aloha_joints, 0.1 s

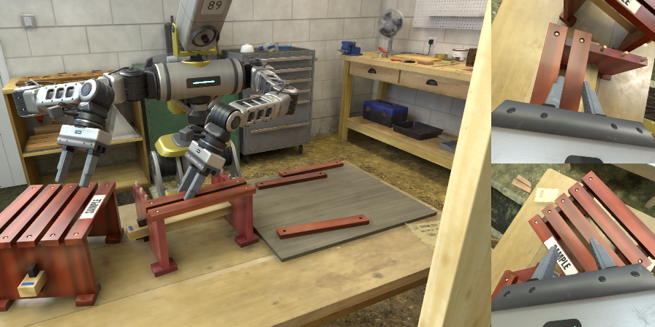R joints 83 76 -74 116 -122 94 81, 455 -426 227, 41 -41 -82, -71 -71 0, 60. L joints 83 -5 -81 57 -87 63 -26, 511 -181 167, 6 -55 -83, -99 -11 0, 33. Torso joints 324. Base. Camera 1317 -362 580, -85 36 -38, 39 92 -2
[1.451, -0.092, -1.422, 0.987, -1.516, 1.102, -0.447, 0.30, 1.446, 1.331, -1.289, 2.022, -2.137, 1.645, 1.405, 0.54, 0.324, 0.000, 0.000, 0.000]

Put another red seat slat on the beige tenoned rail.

[1.450, -0.093, -1.418, 0.982, -1.509, 1.108, -0.450, 0.44, 1.447, 1.331, -1.289, 2.021, -2.136, 1.647, 1.405, 0.54, 0.323, 0.000, 0.000, 0.000]
